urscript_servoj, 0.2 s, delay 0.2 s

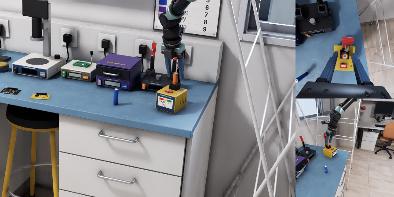R joints 12 66 -128 78 45 -41 -111, 453 231 131, 29 17 -94, 50 -86 0, 40. Torso joints 876. Camera -510 -1247 726, 46 81 -37, 88 -47 7
servoj([0.2015, 1.1583, -2.2337, 1.3673, 0.7893, -0.7160, -1.9378])
rq_move(126)
set_torso([0.876])

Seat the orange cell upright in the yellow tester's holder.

servoj([0.3264, 1.2766, -2.2345, 1.6718, 0.7535, -0.8490, -1.8544])
rq_move(75)
